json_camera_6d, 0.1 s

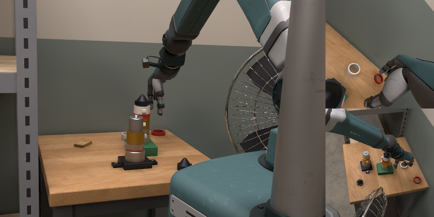R -22 -1 1204, -5 98 18, -33 -19 93, 49, tips 15 3 124, 15 91 125, 6 43 74. Camera 334, 5 -98 -19
{"arm": {"position": [-0.022, -0.001, 1.204], "rotation": [-0.944, 0.017, -0.329, -0.326, -0.185, 0.927], "gripper": 0.049, "thumb": [0.015, 0.003, 0.124], "index": [0.015, 0.091, 0.125], "middle": [0.006, 0.043, 0.074]}}

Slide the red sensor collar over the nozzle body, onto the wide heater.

{"arm": {"position": [-0.016, 0.028, 1.256], "rotation": [-0.953, 0.018, -0.303, -0.301, -0.192, 0.934], "gripper": 0.051, "thumb": [0.015, 0.002, 0.124], "index": [0.015, 0.093, 0.125], "middle": [0.006, 0.043, 0.074]}}
